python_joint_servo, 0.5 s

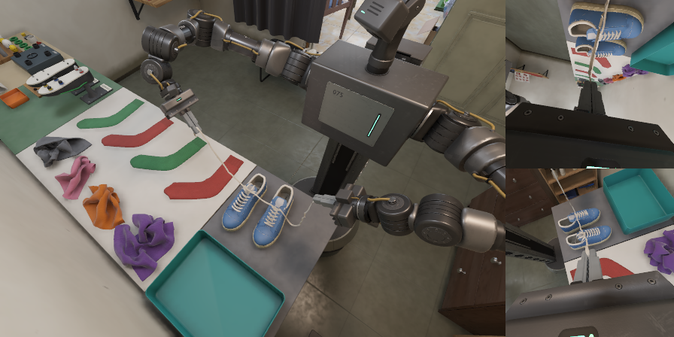R joints 129 66 -112 96 -72 50 -132, 484 -372 350, 5 67 -74, 100 -8 0, 1. L joints 108 49 -106 133 -25 7 -85, 417 69 284, 5 -82 -58, 100 7 0, 0. Torso joints 720. Base. Camera 767 147 920, -41 -39 -83, -65 76 -4
right.servo_j([2.251, 1.152, -1.949, 1.678, -1.254, 0.872, -2.307])
right.gripper.move(0.001)
left.servo_j([1.888, 0.852, -1.841, 2.327, -0.443, 0.114, -1.489])
left.gripper.move(0.000)
torso.move(0.720)
base.move(0.000, 0.000, 0.000)

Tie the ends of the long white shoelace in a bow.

right.servo_j([2.363, 1.036, -1.923, 1.705, -1.228, 0.925, -2.117])
right.gripper.move(0.000)
left.servo_j([1.726, 0.835, -1.907, 2.233, -0.391, 0.124, -1.726])
torso.move(0.719)
